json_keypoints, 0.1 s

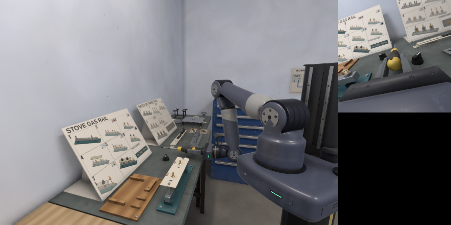R 207 -385 47, 73 -68 -5, -68 -73 0, 32. Base. Camera 631 390 438, -36 -91 -20, -93 37 -2
{"arm": {"points": [119.2, -303.7, 52.7, 224.9, -365.9, 46.5, 189.4, -404.3, 46.6]}, "base": [0.0, 0.0, 0.000]}

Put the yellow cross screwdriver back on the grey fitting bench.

{"arm": {"points": [118.9, -302.9, 51.0, 213.8, -376.8, 45.1, 199.9, -391.8, 45.2]}, "base": [0.0, -0.2, 0.000]}
